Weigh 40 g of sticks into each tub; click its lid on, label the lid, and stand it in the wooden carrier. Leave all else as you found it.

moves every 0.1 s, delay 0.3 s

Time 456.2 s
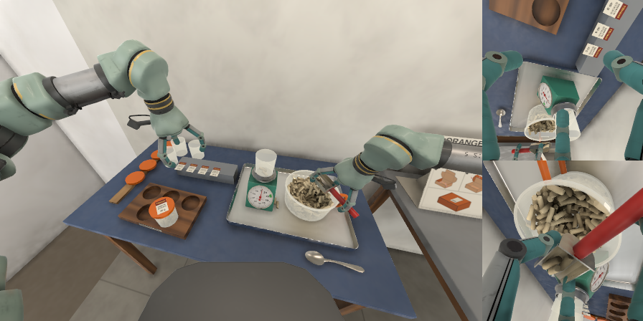C540 R578609342495593536420518443088t500489647i567540645m447542645e634547275 L454581352507599516440491579096t500556646i548472646m451472646e392537304 E500540

R501496517501453502500
R499496517501453503500
R497496516501453504500
R496495516502455504500
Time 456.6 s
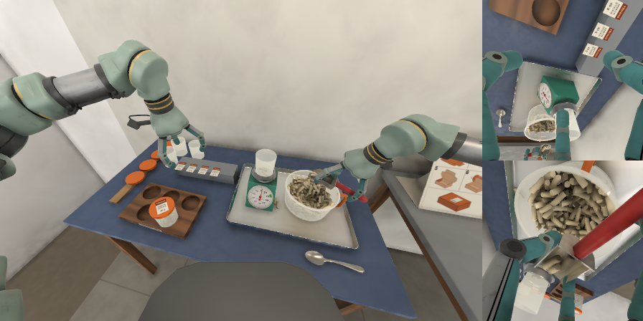C540 R579607348475592530461518410088t500489647i567540645m447542645e635547273 L454581352507599516440491579096t500556646i548472646m451472646e392537304 E500540

R497496511502468503500
R498497505501483501500
hold
hold
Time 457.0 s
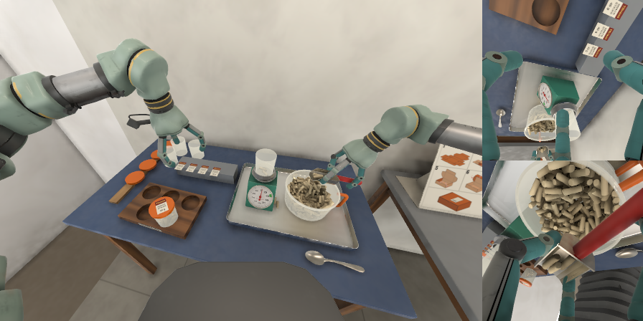C540 R579606354460591512512519403088t500489647i567540645m447542645e630547281 L454580352507599516440491579096t500556646i548472646m451472646e392537304 E500540

hold
R499498499
hold
R498498500
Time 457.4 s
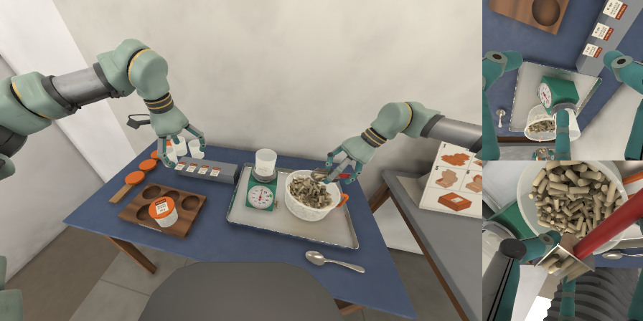C540 R578606355457590507526520406088t500489647i567540645m447542645e628547284 L454580351507599516440491579096t500556646i548472646m451472646e392537304 E500540

hold
R498498499
R498498499
hold
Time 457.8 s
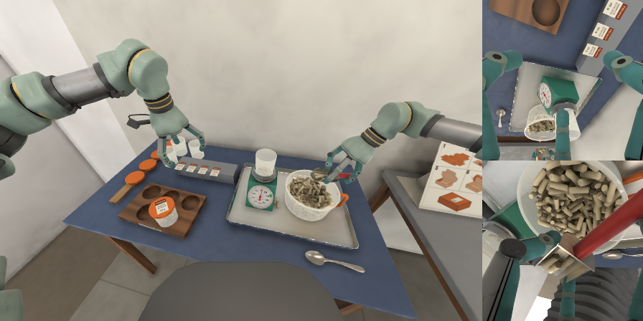C540 R578606355457590507526520406088t500489647i567540645m447542645e628547285 L454580351507599516440491579096t500556646i548472646m451472646e392537304 E500540

hold
hold
R489494506500499500500
R477488513500497500500
R462482522500496500500
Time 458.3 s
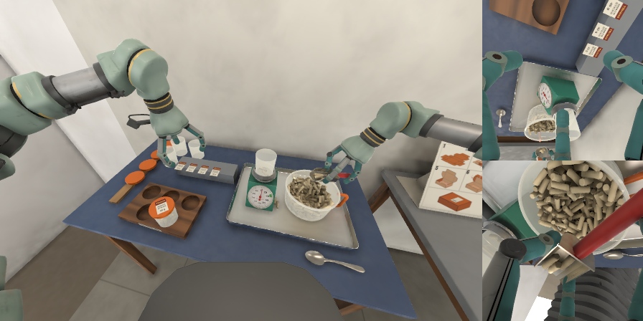C540 R578606355457590507526520406088t500489647i567540645m447542645e628547285 L454580351507599516440491579096t500556646i548472646m451472646e392537304 E500540

R454478527500495499500
R449477530500495499500
R448476531500495500500
R448476531501496500500
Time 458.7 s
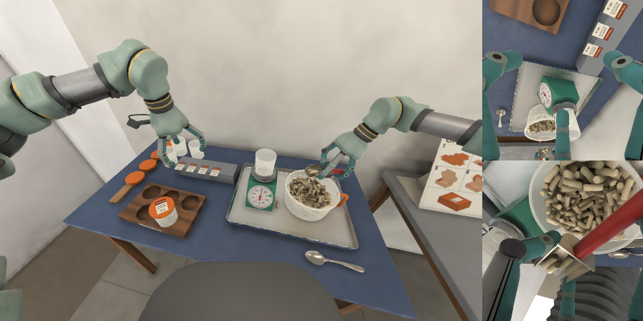C540 R572603359457590506529520406088t500489647i567540645m447542645e624545290 L454580351507599516440491579096t500556646i548472646m451472646e392537304 E500540

R449476530501496500500
R454478527501496500500
R461481522501496498500
R469483513504495487500e453478519
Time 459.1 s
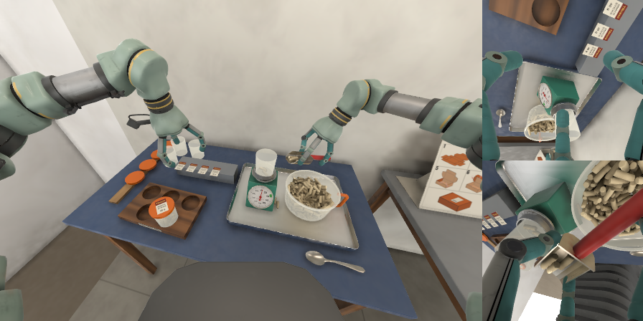C540 R555596370457590503534519408088t500489647i567540645m447542645e610541303 L454580351507599516440491579096t500556646i548472646m451472646e393537304 E500540

R476484505509494475500e453464512
R481483498513494465500e453455504
R484484495515497462500
R486484493515499462500
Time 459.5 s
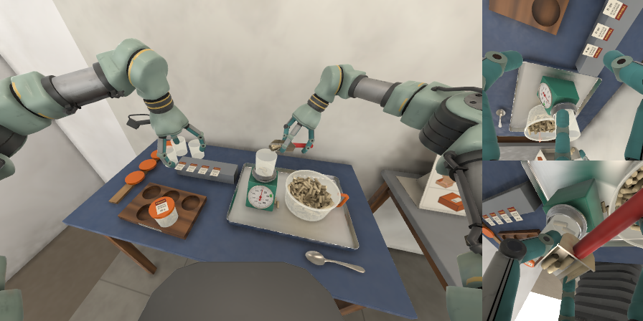C540 R541590378460592502539519410088t500489647i567540645m447542645e594537312 L454580351507599516440491579096t500556646i548472646m451472646e393537304 E500540

R488485494514500464500
R491487495512500468500
R493489496510500473500
R494491496509500478500
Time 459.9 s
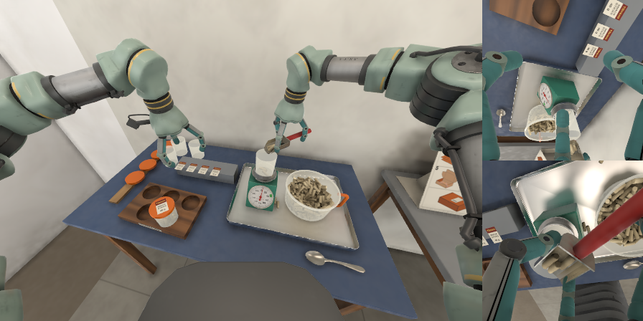C540 R536585378500599516551514415088t500489647i567540645m447542645e579521312 L454580351507598516440491579096t500556646i548472646m451472646e393537304 E500540

R494491495507500481500
R492492495507500482500
R491492495507500483500e464497500
R493494496505500487500e474501502
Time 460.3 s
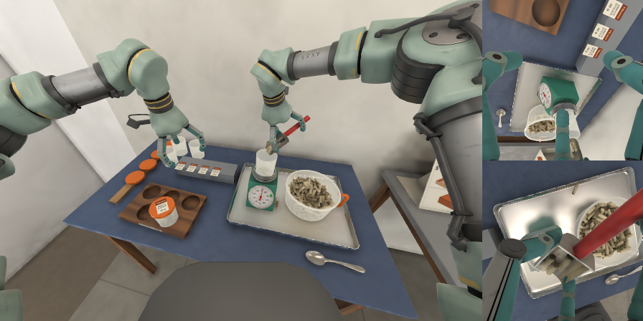C540 R534581377533590529554507416088t500489647i567540645m447542645e564512311 L454580351507599516440492579096t500556646i548472646m451472646e393537304 E500540

Re487503502
hold
hold
hold
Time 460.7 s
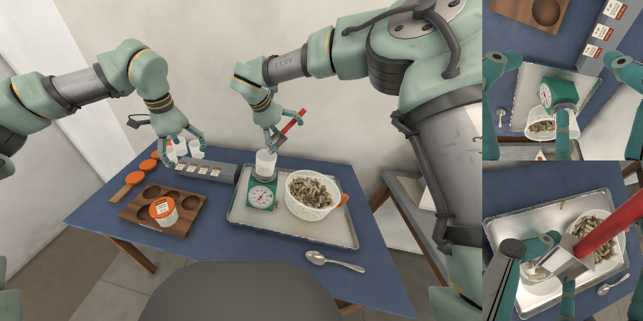C540 R532578376550579535555502417088t500489647i567540645m447542645e552510310 L454581351507598516440491579096t500556646i548472646m451472646e393537304 E500540

hold
hold
hold
hold
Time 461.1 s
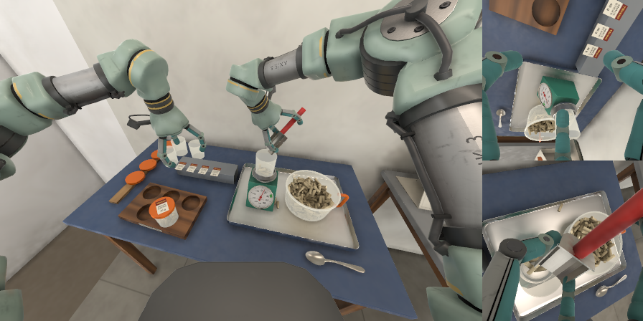C540 R532578376552578536555502417088t500489647i567540645m447542645e551510310 L454581351507599516440491579096t500556646i548472646m451472646e393537304 E500540

R502500498
hold
R503500498
R502499498
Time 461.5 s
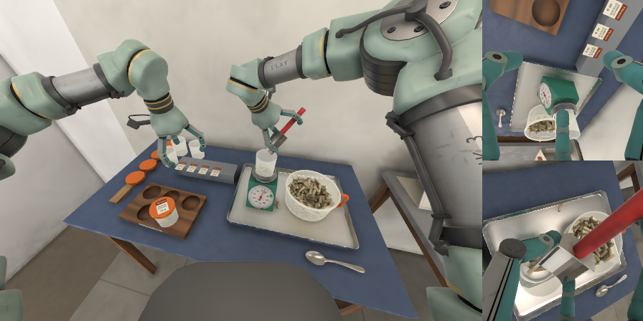C540 R532578376551578536555502417088t500489647i567540645m447542645e552510310 L454581351507598516440491579096t500556646i548472646m451472646e393537304 E500540

hold
hold
R501481498499500503500
R502465498498499506500
R507457497497494510500
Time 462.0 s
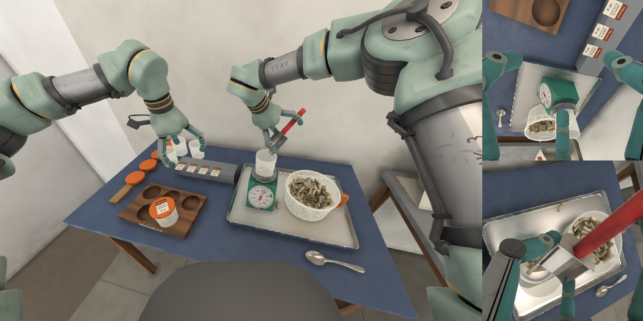C540 R532579376552578536555501417088t500489647i567540645m447542645e552510310 L454581351507598516440491579096t500556646i548472646m451472646e393537304 E500540

R512464495496487512500
R515482494496477513500
R516499495496470513500
R516514495496465513500
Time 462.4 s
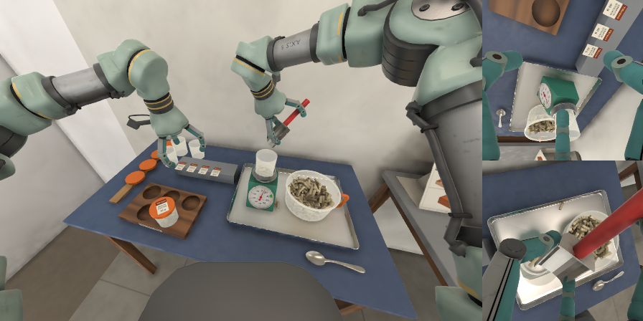C540 R533569376545582535558503419088t500489647i567540645m447542645e555506307 L454581351507598516440492579096t500556646i548472646m451472646e393537304 E500540

R516522495496464512500
R516526494495464510500
R516528494495464508500
R516529494497464505500
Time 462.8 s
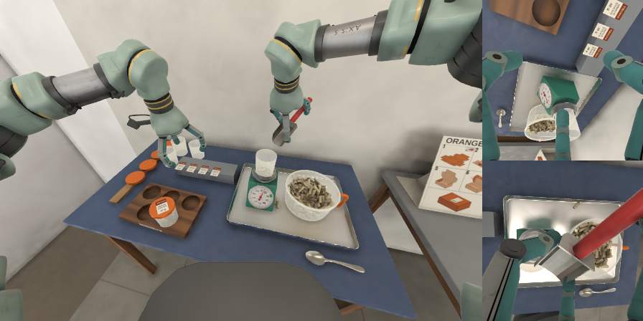C540 R536569375518589542581510443088t500489647i567540645m447542645e575506304 L454581351507598516440491579096t500556646i548472646m451472646e393537304 E500540

R516530494499463503500
R516531494503463500500
R516531494507462498500
R516531493512462497500
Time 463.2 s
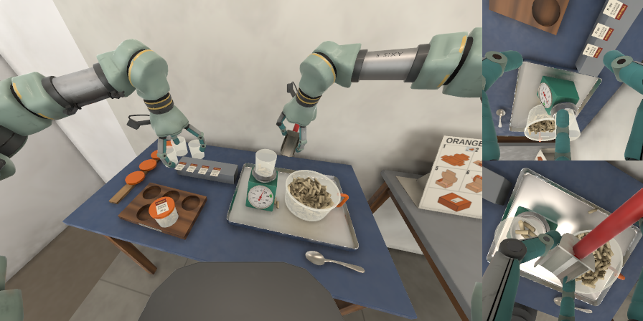C540 R541579373493592539597516481088t500489647i567540645m447542645e595516302 L454581351507599516440491579096t500556646i548472646m451472646e393537304 E500540

R516531493517462498500
R516531492523462500500
R516531493527463503500
R515529493530467507500
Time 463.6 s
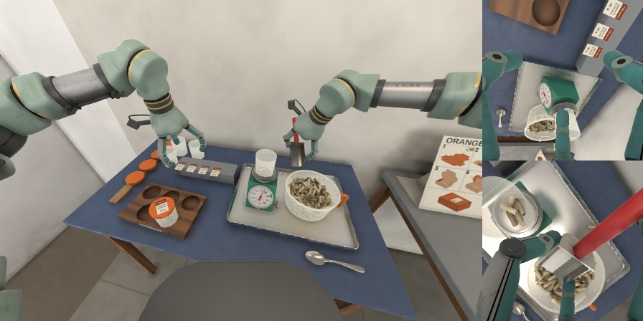C540 R546590371477589540596514526088t500489647i567540645m447542645e608527299 L454581351507599516440491579096t500556646i548472646m451472646e393537304 E500540

R513524494530473510500
R509515496522483509500
hold
hold
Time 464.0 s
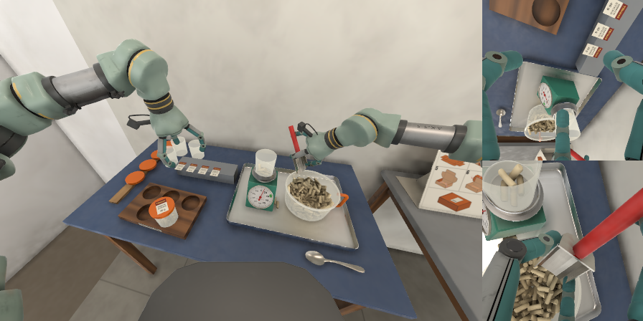C540 R550601370454573551576502565088t500489647i567540645m447542645e623543290 L454581351507598516440491579096t500556646i548472646m451472646e392537304 E500540

hold
hold
hold
hold
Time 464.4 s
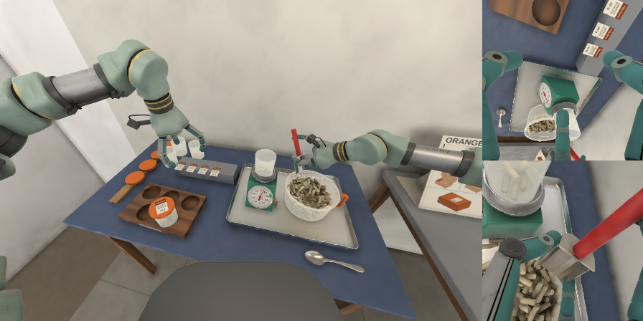C540 R552603370444561555568497573088t500489647i567540645m447542645e630553284 L454581351507599516440491579096t500556646i548472646m451472646e392537304 E500540

R499498498
R498498498
hold
hold
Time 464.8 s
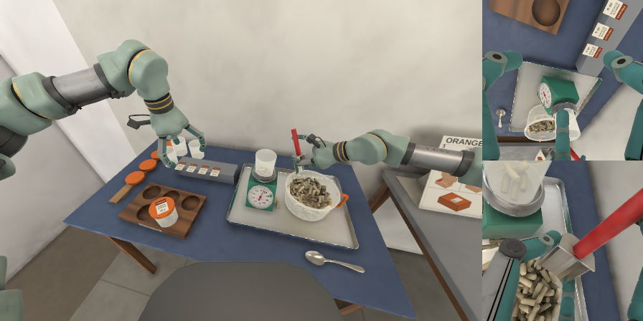C540 R552603370444562555568497573088t500489647i567540645m447542645e630553284 L454581351507599516440491579096t500556646i548472646m451472646e392537304 E500540

hold
hold
R501515495e499505502
R504532492e501511500
R506546488
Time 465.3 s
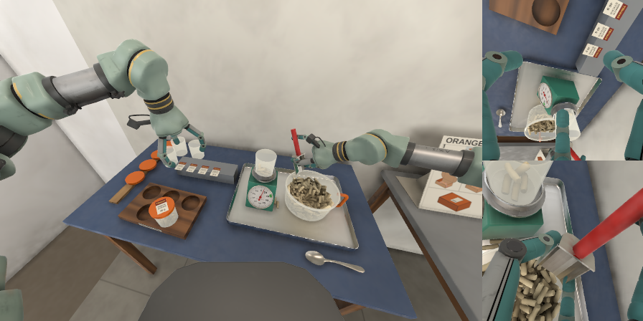C540 R552603370444562555568497573088t500489647i567540645m447542645e630553284 L454581351507599516440491579096t500556646i548472646m451472646e392537304 E500540

R507546488501500500500
R507539487504499502500
R508533486506500504500
R506527488503500502500
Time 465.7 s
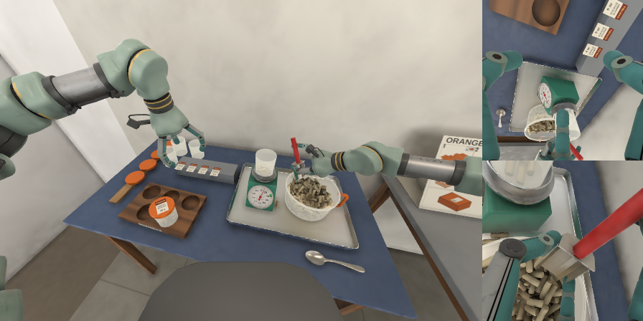C540 R553613367444562555568497573088t500489647i567540645m447542645e630555284 L454580351507599516440491579096t500556646i548472646m451472646e393537304 E500540

R503525491498500499500
R502522494492500495500
R502520493488500492500
R504515492485500490500
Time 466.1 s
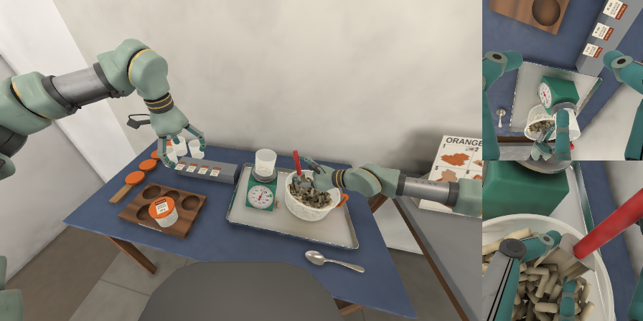C540 R556625364442557558568495573088t500489647i567540645m447542645e632564280 L454580351507598516440491579096t500556646i548472646m451472646e392537304 E500540

R506511489483500489500
R510507484486501492500
R513504478490501495500
R515503476492501495500
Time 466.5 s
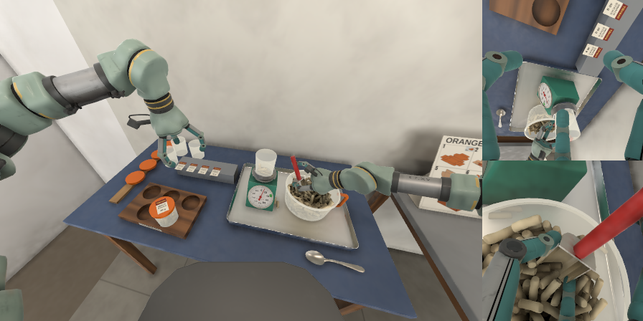C540 R557630362448569550567498574088t500490647i568540644m447542645e631562283 L454580352507599516440491579096t500556646i548472646m451472646e393537304 E500540

R515504478490501494500e501490498
R514504480489501493500
R512504482488501493500
R511502482489501493500
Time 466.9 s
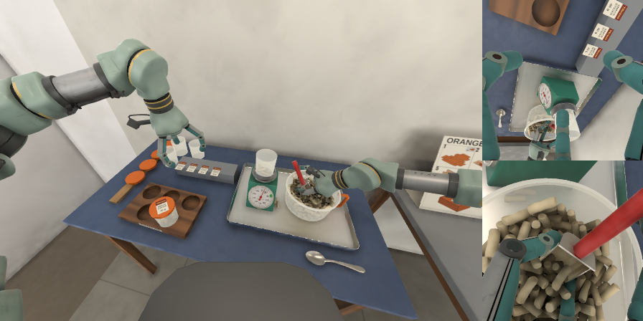C540 R561632356453577542567501574088t500489647i568540644m448542645e631558282 L454580351507598516440491579096t500556646i548472646m451472646e393537304 E500540

R511500482489501493500
R511496483489501493500
R510492485488501493500
R507488488488501493500
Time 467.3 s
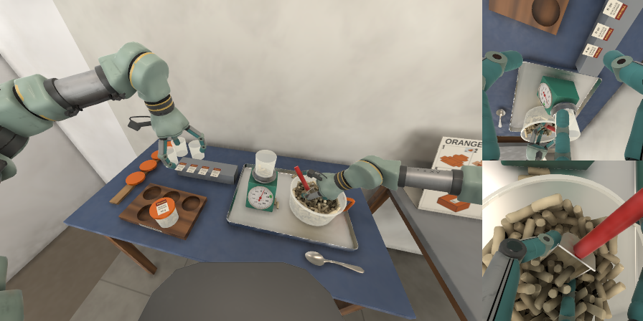C540 R564634352458584535568503574088t500489647i568540644m448542645e631556282 L454582351507599516440491579096t500556646i548472646m451472646e393538304 E500540

R506484491489501493500
R502482495489500492500
R501481498487500491500
R498480501485500490500
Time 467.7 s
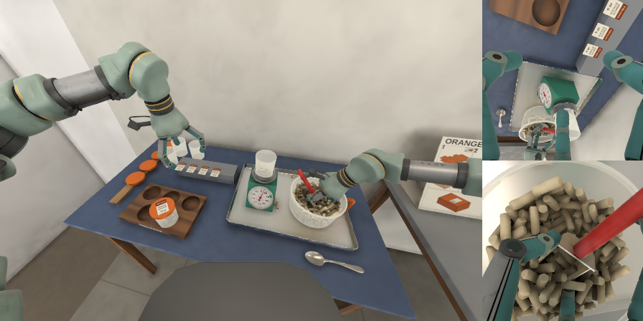C540 R567632347466591524569507572088t500489647i568540644m447542645e630552283 L454581351507599516440491579096t500556646i548472646m451472646e392538304 E500540

R496479504484500489500
R493479508483500488500
R491479511481500486500e453482542
R488479516478500484500
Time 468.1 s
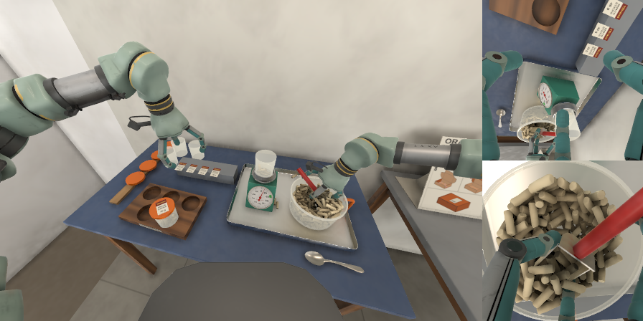C540 R568626346475596510570511571088t500489647i567540645m447542645e626546288 L454581351507599516440491579096t500556646i548472646m451472646e392538304 E500540

R486480519477502484500
R491478518479515489500e447499538
R500478513483530493500
R510479508486542495500
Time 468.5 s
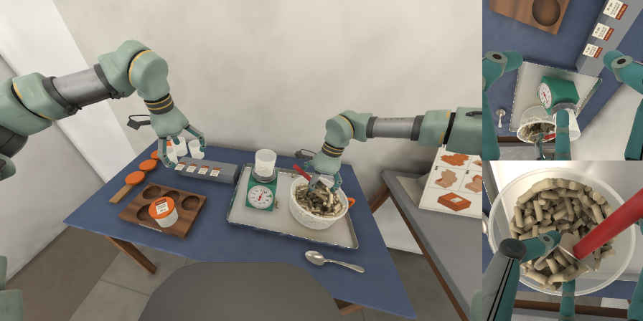C540 R565619350491599487572515568088t500489647i567540645m447542645e612538301 L454581351507599516440491579096t500556646i548472646m451472646e392537304 E500540

R515480506487546496500
R516482505489547497500
R516485505492548498500
R517489503496548499500
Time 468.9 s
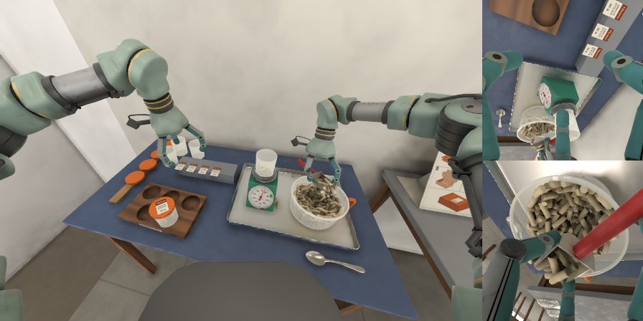C540 R565613354493595470588520543088t500489647i567540645m447542645e599537309 L454581351507599516440492579096t500556646i548472646m451472646e393537303 E500540

R518492502499548500500
R520494499500548501500
R520495497500549501500
R520496494499549502500
